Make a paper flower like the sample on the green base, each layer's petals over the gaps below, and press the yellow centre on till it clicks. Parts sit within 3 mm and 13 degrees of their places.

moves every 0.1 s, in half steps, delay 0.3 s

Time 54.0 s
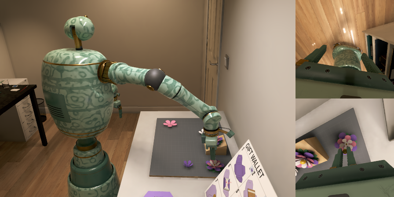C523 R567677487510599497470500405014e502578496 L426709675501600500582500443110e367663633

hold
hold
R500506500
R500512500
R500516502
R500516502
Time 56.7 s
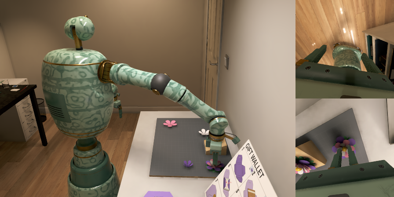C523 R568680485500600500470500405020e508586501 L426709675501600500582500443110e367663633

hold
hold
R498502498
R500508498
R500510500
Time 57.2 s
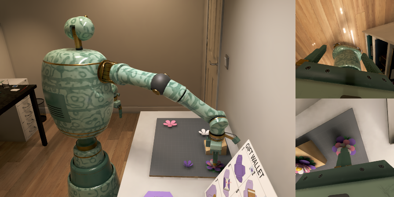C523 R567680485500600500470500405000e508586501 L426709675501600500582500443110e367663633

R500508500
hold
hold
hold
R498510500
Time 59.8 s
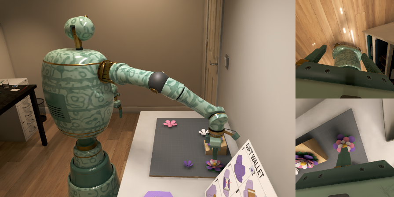C523 R566674486500600500470500405000e505581498 L426709675501600500582500443110e367663633

R471480518500500502540e473480487
R482490512500500500540
R491496506500500500540
R496498503502500502540
R498500500502500502530
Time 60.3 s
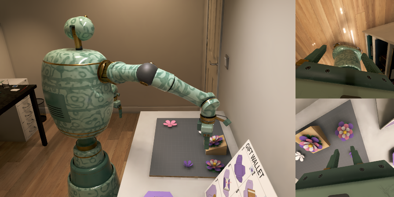C523 R557661491501600499470500405054e494569491 L426709675501600500582500443110e367664633

hold
hold
hold
hold
hold
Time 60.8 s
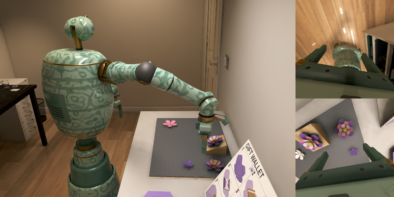C523 R557661492500600500470500405110e494569491 L426709675501600500582500443110e367664633

hold
hold
hold
hold
hold
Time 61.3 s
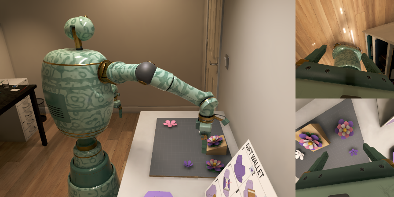C523 R557661492500600500470500405110e494569491 L426709675501600500582500443110e367664633

hold
hold
hold
hold
hold
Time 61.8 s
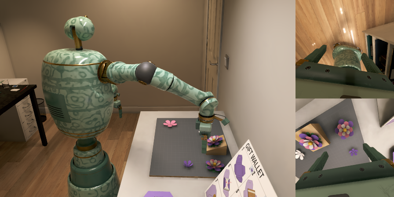C523 R557661492500600500470500405110e494569491 L426709675501600500582500443110e367664633

done
